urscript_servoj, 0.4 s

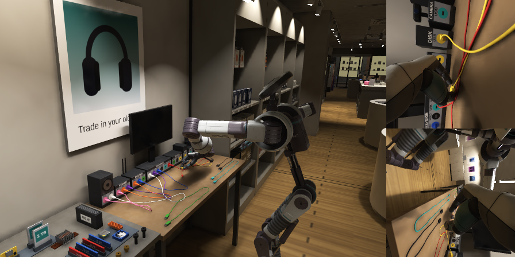R joints 98 104 -101 129 149 -47 -151, 416 -342 138, 61 44 -66, -50 86 12, 16, tips 21 33 153, 23 84 155, 9 54 92. L joints 113 16 -126 101 21 -82 70, 767 32 17, 43 61 -67, -87 48 -11, 12, tips 17 -36 153, 23 -82 155, 9 -55 93. Torso joints 487. Base. Camera -318 1760 835, 49 -84 -24, -86 -50 1
servoj([1.7038, 1.8191, -1.7650, 2.2437, 2.5956, -0.8193, -2.6399]) # right
rq_move(221) # right
set_thumb([0.021, 0.033, 0.153]) # right
set_index([0.023, 0.084, 0.155]) # right
set_middle([0.009, 0.054, 0.092]) # right
servoj([1.9665, 0.2873, -2.2068, 1.7673, 0.3624, -1.4258, 1.2164]) # left
rq_move(230) # left
set_thumb([0.017, -0.036, 0.153]) # left
set_index([0.023, -0.082, 0.155]) # left
set_middle([0.009, -0.055, 0.093]) # left
set_torso([0.487])
set_base([0.000, 0.000, 0.0000])

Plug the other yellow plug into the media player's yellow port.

servoj([1.7046, 1.8173, -1.7630, 2.2427, 2.5954, -0.8196, -2.6371]) # right
rq_move(220) # right
set_thumb([0.021, 0.032, 0.153]) # right
set_middle([0.009, 0.054, 0.093]) # right
servoj([1.9617, 0.2900, -2.2088, 1.7649, 0.3529, -1.4211, 1.2258]) # left
rq_move(250) # left
set_thumb([0.022, -0.041, 0.153]) # left
set_index([0.024, -0.074, 0.155]) # left
set_base([0.000, 0.000, -0.0001])
